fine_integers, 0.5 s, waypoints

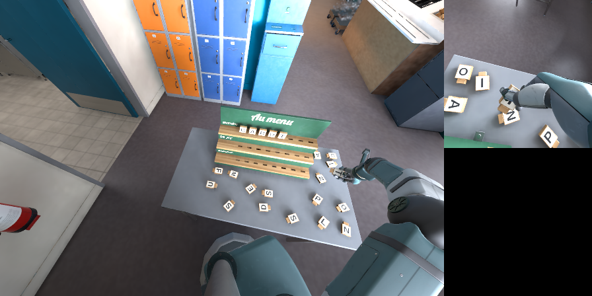R 642 316 85, -17 58 -80, 52 -64 -58, 0, tips 56 53 114, 21 42 64, 6 49 120. Base. Head 70 58. Camera -36 238 828, 18 50 -84, 94 -34 0
64200,31585,8461,-23766,-7443,-137,0,5609,5297,11393,2087,4162,6375,564,4884,11958,0,0,0,12198,10053

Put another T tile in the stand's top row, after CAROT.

59746,37801,13411,-21167,-14828,-2445,0,5252,5463,11447,2089,4160,6385,566,4782,11913,7,0,-4,12181,10053
